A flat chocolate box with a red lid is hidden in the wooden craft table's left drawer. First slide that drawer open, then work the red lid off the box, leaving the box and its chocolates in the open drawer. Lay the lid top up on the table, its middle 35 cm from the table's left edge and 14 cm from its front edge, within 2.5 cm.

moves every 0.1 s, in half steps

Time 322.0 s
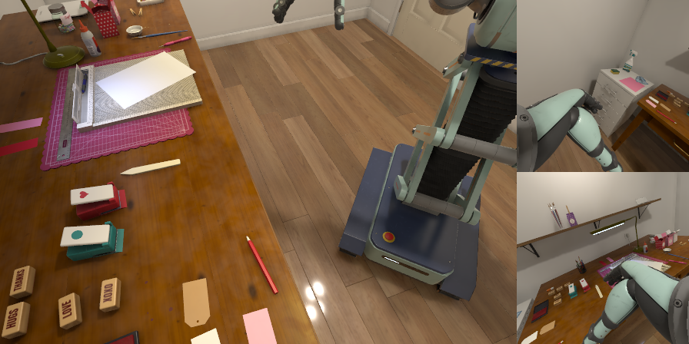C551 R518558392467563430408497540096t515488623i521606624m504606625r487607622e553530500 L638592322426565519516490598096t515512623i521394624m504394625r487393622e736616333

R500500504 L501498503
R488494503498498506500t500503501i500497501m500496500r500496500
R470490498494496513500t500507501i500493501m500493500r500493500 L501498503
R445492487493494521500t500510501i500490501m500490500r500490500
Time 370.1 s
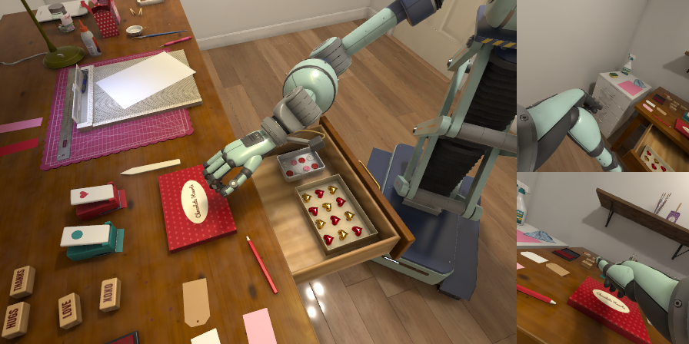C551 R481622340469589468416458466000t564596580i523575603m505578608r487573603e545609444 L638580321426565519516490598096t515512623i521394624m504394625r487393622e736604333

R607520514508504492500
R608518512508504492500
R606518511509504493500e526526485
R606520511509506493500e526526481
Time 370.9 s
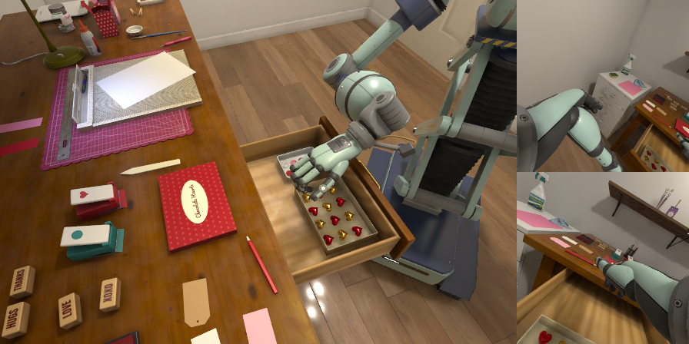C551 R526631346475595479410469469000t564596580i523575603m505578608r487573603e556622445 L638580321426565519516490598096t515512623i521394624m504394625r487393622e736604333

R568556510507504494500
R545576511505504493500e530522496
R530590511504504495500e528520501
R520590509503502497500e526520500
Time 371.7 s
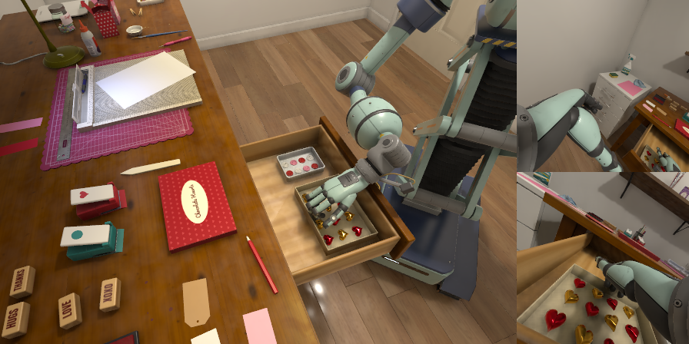C551 R537663348479597486407475471000t564596580i523575603m505578608r487573603e567630448 L638580321426565519516490598096t515512623i521394624m504394625r487393622e736604333

R484512497
R478500495
R475500493
R473500493m500500501
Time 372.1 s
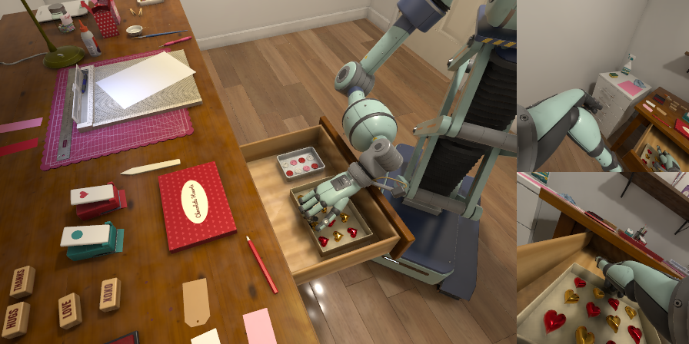C551 R533664347478597486408475471000t564596580i523575603m505578608r487573603e566629447 L638579322426565519516490598096t515512623i521394624m504394625r487393622e737604333

R475500493
R475500493
R475500493
R482500497
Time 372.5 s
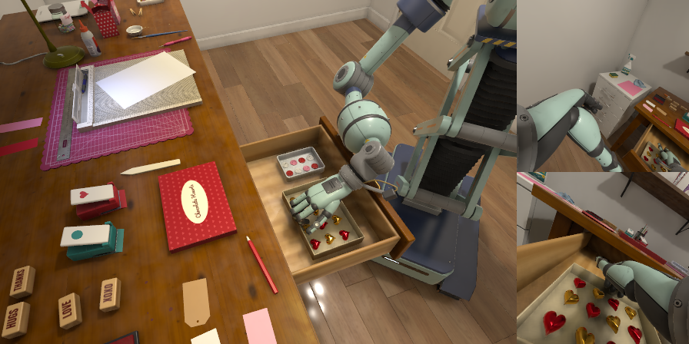C551 R527664345478597486408475471000t564596580i523575603m505577608r487573603e565628445 L638580321426565519516490598096t515512623i521394624m504394625r487393622e737604333

Rm500501501
hold
hold
R508492506
R516480509m500501501
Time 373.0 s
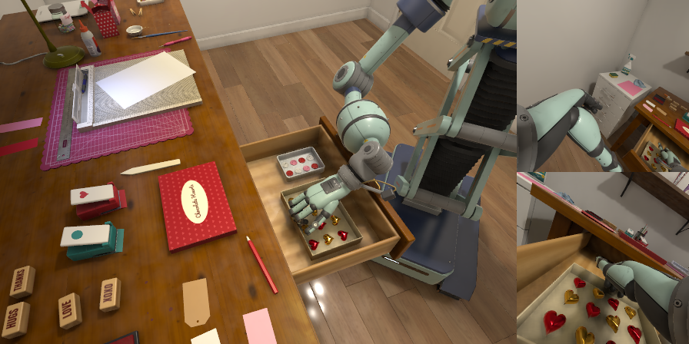C551 R527663345479597486408475471000t564596580i523575603m505578609r487573603e564628445 L638580321426565519516490598096t515512623i521394624m504394625r487393622e737604333

R523454512
R526428516e487490490
R525410522m500500499
R523402527499498502500i500502501m500502500r500502501
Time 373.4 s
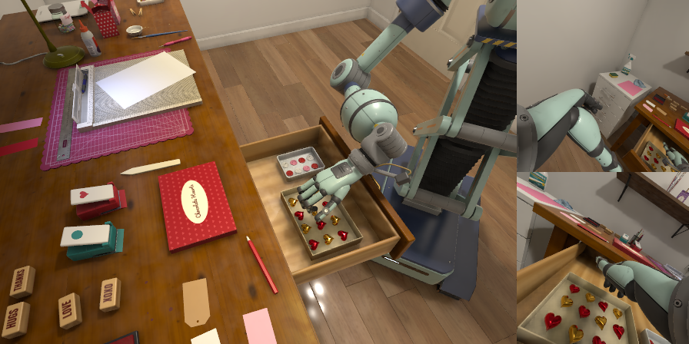C551 R532650348479597486408475471000t564596580i523575603m505578609r487573603e562627447 L638580321426565519516490598096t515512623i521394624m504394625r487393622e736604333

R525404539495492507500
R526408551492488514500i500504501m500504502r500504502e475480533
R528412560490484518500e470476548
R525418563490484518500i501503501m500504501r500503501e473474553
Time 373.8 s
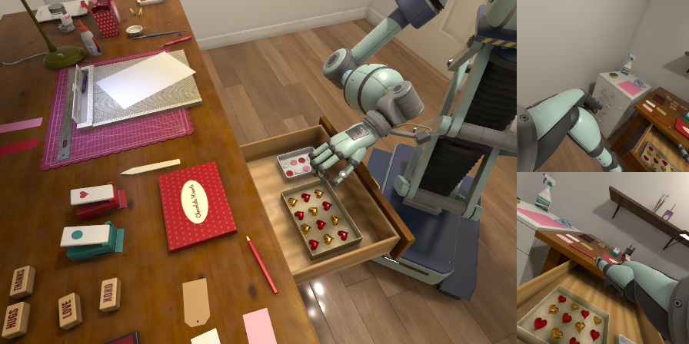C551 R537633356473594480412467467000t564596580i523578604m505581610r487576605e557622456 L638579321426565519516490598096t515512623i521394624m504394625r487393622e736604333

R521434553491486516500e478478545
R515452537493490512500
R509476519
R503492508
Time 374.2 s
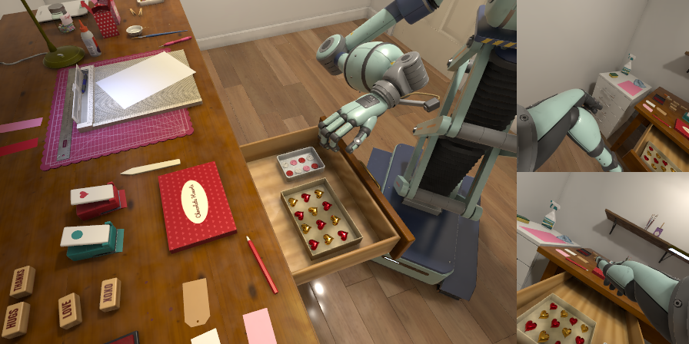C551 R540620365466589471419456461000t564596580i524580605m505584611r487578605e553618465 L638580321426565519516490598096t515512623i521394624m504394625r487393622e736604333

R501498503500500500500
R499500502
hold
hold
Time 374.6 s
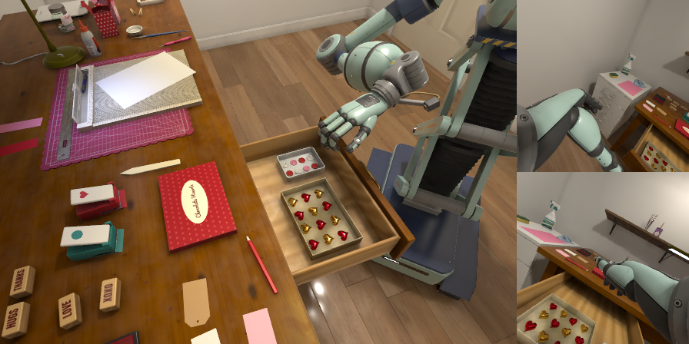C551 R540620366466589471419456461000t564596580i524580605m505584611r487578605e553618465 L638580321426565519516490598096t515512623i521394624m504394625r487393622e736604333

hold
hold
R501498503
hold
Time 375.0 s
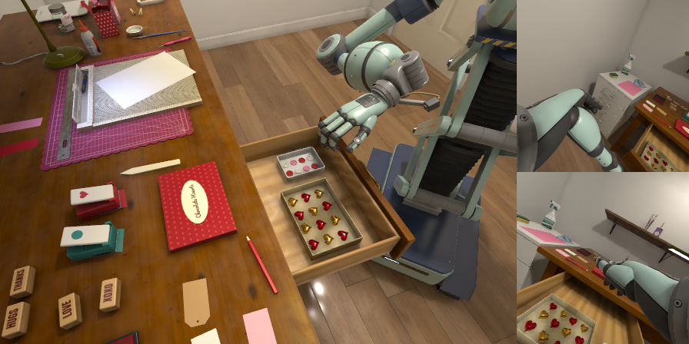C551 R540620366466589471419456461000t564596580i524580605m505584611r487578605e553618465 L638580321426565519516490598096t515512623i521394624m504394625r487393622e736604333

hold
hold
hold
hold
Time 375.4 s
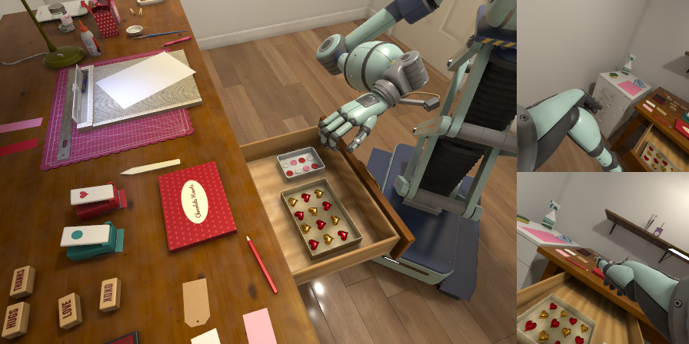C551 R540620366466589471419456461000t564596580i524580605m505584611r487578605e553618465 L638580321426565519516490598096t515512623i521394624m504394625r487393622e736604333

done
